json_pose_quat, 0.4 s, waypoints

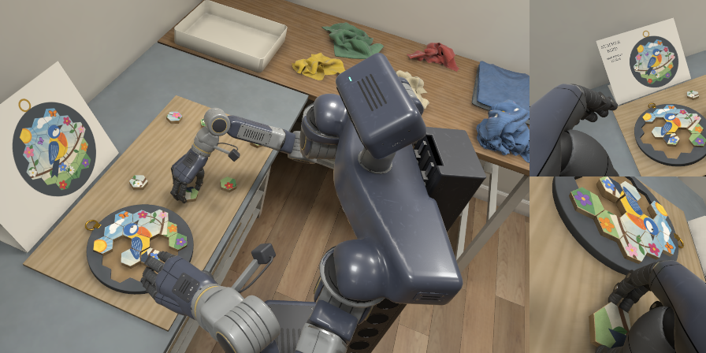R 414 -272 28, 0 0 -100, 68 73 0, 45, tips 15 15 125, 24 75 126, 6 75 126, -10 41 66, -21 39 59. L 377 216 385, -2 -50 -87, -89 41 -21, 96, tips 15 12 123, 21 -106 124, 4 -106 125, -13 -107 122, -28 -104 102. Base. Camera 345 646 1122, -11 -67 -73, -99 2 13
{"right": {"position": [0.414, -0.272, 0.028], "rotation": [0.002, -0.366, -0.931, 0.000], "gripper": 0.045, "thumb": [0.015, 0.015, 0.125], "index": [0.024, 0.075, 0.126], "middle": [0.006, 0.075, 0.126], "ring": [-0.010, 0.041, 0.066], "little": [-0.021, 0.039, 0.059]}, "left": {"position": [0.377, 0.216, 0.385], "rotation": [0.143, 0.499, -0.827, 0.216], "gripper": 0.096, "thumb": [0.015, 0.012, 0.123], "index": [0.021, -0.106, 0.124], "middle": [0.004, -0.106, 0.125], "ring": [-0.013, -0.107, 0.122], "little": [-0.028, -0.104, 0.102]}, "base": [0.000, 0.000, 0.000]}

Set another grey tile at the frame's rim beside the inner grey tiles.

{"right": {"position": [0.414, -0.271, 0.033], "gripper": 0.029, "thumb": [0.016, 0.022, 0.123], "index": [0.023, 0.069, 0.125], "middle": [0.006, 0.069, 0.124], "ring": [-0.010, 0.041, 0.061], "little": [-0.020, 0.040, 0.056]}, "left": {"rotation": [0.143, 0.499, -0.827, 0.215]}}
